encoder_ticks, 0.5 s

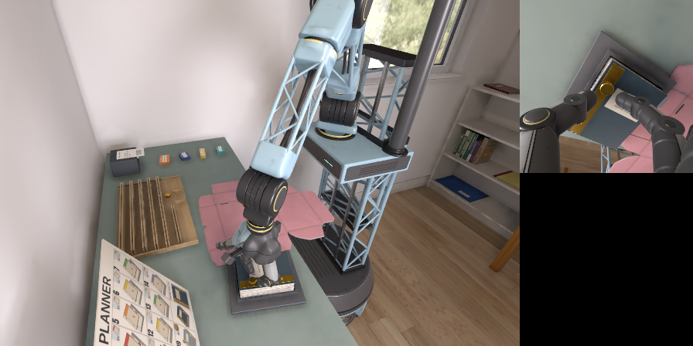R joints -47 39 -7 104 4 39 110, 553 429 94, 1 -5 -100, 32 -95 5, 24, tips 0 -25 176, 30 125 157, 0 23 178, -30 125 157. Torso joints 506. Base. Camera 728 865 717, -31 -78 -55, -94 35 3
1509,2488,1967,3230,2089,2494,3300,24,0,-25,176,30,125,157,0,23,178,-30,125,157,506,0,0,2048

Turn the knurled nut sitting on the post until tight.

1554,2482,2027,3233,2020,2484,3092,25,0,-25,176,30,124,157,0,23,178,-30,125,157,506,0,0,2048
